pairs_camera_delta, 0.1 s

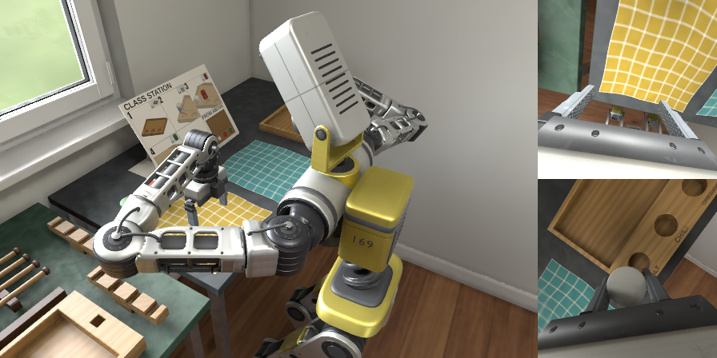R 194 -227 1420, -11 50 86, 96 -15 22, 52. L -152 90 977, 0 80 60, 49 -52 70, 110. Base. Camera 1660, 0 -80 -60

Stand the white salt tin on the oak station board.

R: position x=+0 y=+0 z=+0 rotation rx=+0.0 ry=+0.1 rz=+0.0 grip=-20 | L: position x=+0 y=+0 z=+0 rotation rx=+0.1 ry=+0.0 rz=+0.0 | base forward=+0 left=+0 turn_left=-2.0
